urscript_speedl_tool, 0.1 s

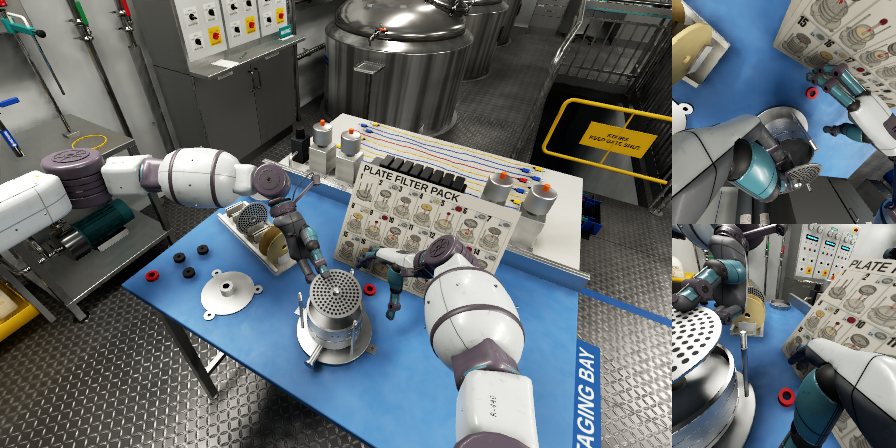R 120 729 534, -34 93 -14, -36 1 93, 119, tips 21 -28 143, 30 144 145, 6 144 146. L -13 607 483, 50 4 -87, 1 -100 -4, 0, tips 21 -49 153, 31 -67 154, 6 -68 154. Base. Camera 773, 2 68 73, 100 -2 0

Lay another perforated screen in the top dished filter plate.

speedl(in_tool([0.000, 0.000, 0.000, 0.00, 0.00, 0.00]), a=5) # right
rq_move(0) # right
set_thumb([0.000, 0.000, 0.000]) # right
set_index([0.000, 0.000, 0.000]) # right
set_middle([0.000, 0.000, 0.000]) # right
speedl(in_tool([-0.008, -0.019, 0.011, 0.63, -0.01, 0.06]), a=5) # left
rq_move(255) # left
set_thumb([0.000, 0.000, 0.000]) # left
set_index([0.000, 0.000, 0.000]) # left
set_middle([0.000, 0.000, 0.000]) # left
set_base([0.000, 0.000, 0.00])
